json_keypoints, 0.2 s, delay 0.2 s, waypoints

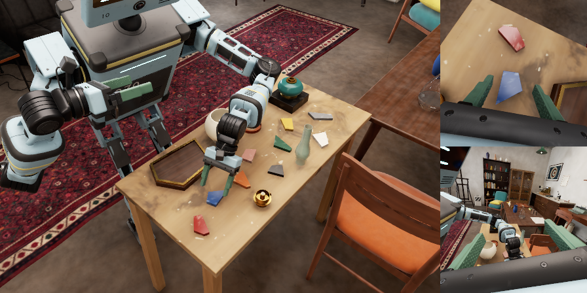R 470 -167 1260, 4 100 -7, 94 -2 34, 110. L 543 -2 832, 19 -50 -85, -93 -36 0, 73. Base. Camera 1126 -442 1725, -56 45 -70, 62 78 0
{"right": {"points": [464.6, -287.0, 1267.6, 408.5, -166.2, 1237.5, 530.9, -168.5, 1281.5]}, "left": {"points": [520.5, 57.6, 933.7, 499.7, -19.1, 832.3, 586.9, 14.7, 832.1]}, "base": [0.0, 0.0, 0.000]}

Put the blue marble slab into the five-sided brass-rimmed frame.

{"right": {"points": [464.2, -286.9, 1268.2, 408.3, -166.1, 1237.9, 530.6, -168.4, 1281.8]}, "left": {"points": [521.6, 57.3, 934.7, 499.5, -18.8, 833.2, 587.0, 13.9, 832.6]}, "base": [-0.9, 0.4, 0.000]}
